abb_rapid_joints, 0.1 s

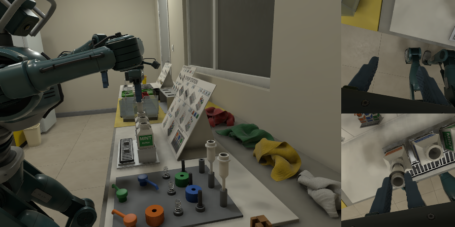R joints 101 10 -89 85 -80 94 -84, 447 24 213, 1 0 -100, -34 -94 -1, 22. L joints 103 70 -79 124 -73 107 -134, 344 286 252, 1 0 -100, -18 -98 0, 65. Torso joints 319. Base. Camera 241 -903 392, 33 91 -26, 93 -36 -5
T_ROB_R: MoveAbsJ [101.4,9.7,-88.5,85.3,-79.9,94.0,-84.1], vmax, fine, tool0;
T_ROB_R: g_MoveTo 21.9;
T_ROB_L: MoveAbsJ [103.5,70.2,-78.8,123.5,-72.6,106.7,-133.7], vmax, fine, tool0;
T_ROB_L: g_MoveTo 65.1;
Set_torso [318.8];
Set_base [0.0,0.0,0.0];

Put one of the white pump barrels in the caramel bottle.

T_ROB_R: MoveAbsJ [99.4,10.0,-89.9,86.4,-81.7,92.0,-83.7], vmax, fine, tool0;
T_ROB_R: g_MoveTo 17.0;
